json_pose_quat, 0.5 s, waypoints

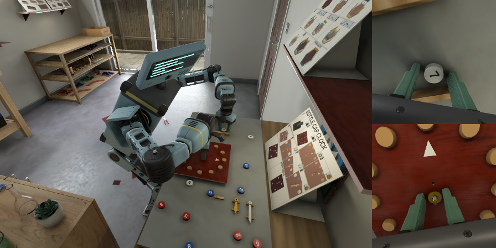R 417 -205 903, -1 -1 -100, 11 -99 1, 29. L 500 60 879, -1 1 -100, 90 -44 -1, 46. Base. Camera 513 -904 1606, -21 78 -59, 97 24 -3
{"right": {"position": [0.417, -0.205, 0.903], "rotation": [0.005, 0.999, 0.053, -0.003], "gripper": 0.029}, "left": {"position": [0.500, 0.060, 0.879], "rotation": [0.005, -0.848, -0.530, 0.001], "gripper": 0.046}, "base": [0.000, 0.000, 0.000]}

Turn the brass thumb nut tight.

{"right": {"rotation": [0.002, 0.858, 0.514, -0.005]}}
